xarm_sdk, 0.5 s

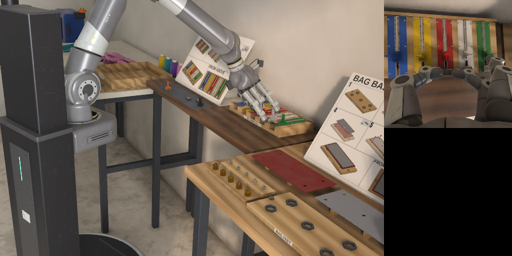R 578 -374 908, 39 -31 -87, -44 -89 12, 16, tips 0 -22 158, 30 95 176, 0 17 160, -30 95 176. Camera -727 -1151 1406, 72 59 -37, 65 -76 5
arm.set_servo_cartesian([578.1, -374.0, 908.4, 172.2, -28.7, -22.7])
arm.set_gripper_position(90)
arm.move_thumb(0.0, -22.3, 158.4)
arm.move_index(30.3, 94.8, 176.3)
arm.move_middle(0.0, 17.1, 160.3)
arm.move_ring(-30.3, 95.0, 176.3)

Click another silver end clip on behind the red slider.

arm.set_servo_cartesian([582.0, -375.0, 902.8, 172.0, -28.9, -22.6])
arm.set_gripper_position(8)
arm.move_thumb(0.0, -18.3, 156.4)
arm.move_index(30.3, 99.2, 174.3)
arm.move_middle(0.0, 11.1, 157.3)
arm.move_ring(-30.3, 99.3, 174.3)
